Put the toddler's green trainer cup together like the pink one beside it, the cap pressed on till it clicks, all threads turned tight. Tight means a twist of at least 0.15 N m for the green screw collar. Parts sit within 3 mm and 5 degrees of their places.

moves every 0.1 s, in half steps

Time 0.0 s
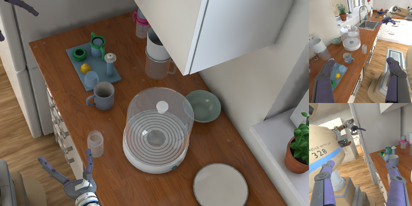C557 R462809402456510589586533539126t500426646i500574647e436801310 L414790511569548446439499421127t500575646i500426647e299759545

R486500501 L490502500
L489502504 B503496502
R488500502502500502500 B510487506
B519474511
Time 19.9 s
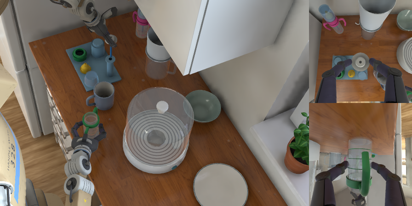C557 R474869464510538592401500511052t500463646i500532646e466837341 L488824533540589521546500411042t500529646i500471647e402752527

L478428423499514504500
L473452397499520504500
L470472382501524504500e536476464
L468486376499528504500
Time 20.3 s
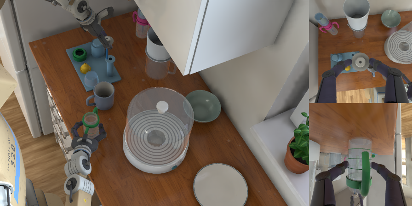C557 R474869464510538592401500511052t500463646i500532646e466837341 L485812517541590516536500407042t500529646i500471647e401744524

L470492375498530502500e537480464
L471496377498530502500e537480462
L471500377498528500500e541484461
L470504375498528500500
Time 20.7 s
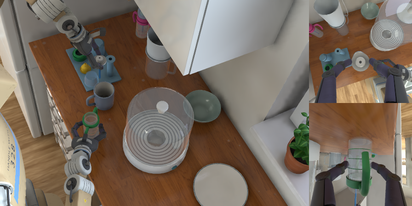C557 R474869464510538592401500511052t500463646i500532646e466837341 L480810493543590508516501401042t500529646i500471647e403737518

L471510377498526500500
L470520382498524500500
L471536390498520500500
L480566420498514500500
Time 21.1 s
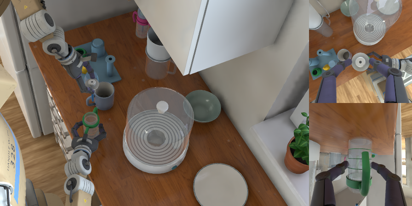C557 R474869464510538592401500511052t500463646i500532646e466837341 L475814470544590500499501400042t500529646i500471647e411735510

L488594460
L491610486
L491612494
L493596495
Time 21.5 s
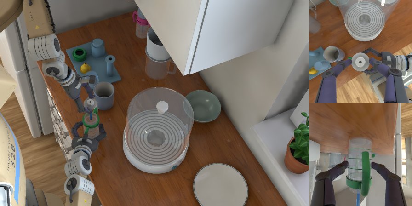C557 R474869464510538592401500511052t500463646i500532646e466837341 L474835465544590498497500400042t500529646i500471647e422747508

L493578495
L493558495
L493544495
L493522495
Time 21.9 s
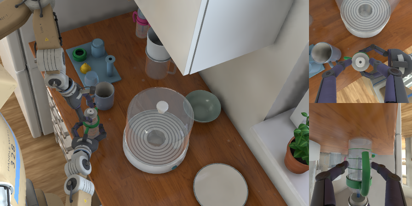C557 R474869464510538592401500511052t500463646i500532646e466837341 L474848465544590498497500400042t500529646i500471647e427757508

hold
hold
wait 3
L493502495
hold
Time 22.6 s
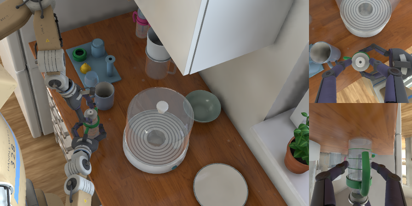C557 R474869464510538592401500511052t500463646i500532646e466837341 L474849465544590498497500400042t500529646i500471647e427757509

hold
hold
L493504493
L494510493
L494514493
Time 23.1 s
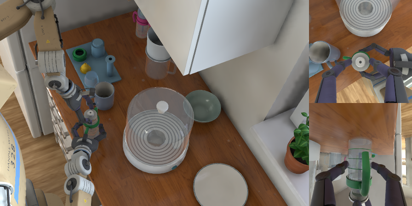C557 R474869464510538592401500511052t500463646i500532646e466837341 L474850465544590498497500400042t500529646i500471647e427758509

L494514493
L493512493
L493512493
L495510495
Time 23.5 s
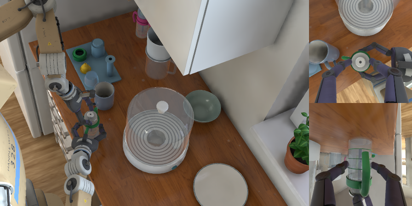C557 R474869464510538592401500511052t500463646i500532646e466837341 L474853465544590498497500400042t500529646i500471647e428760508

L495508495
L493506495
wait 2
Lt500496499i500507498
Lt500499500i500501500
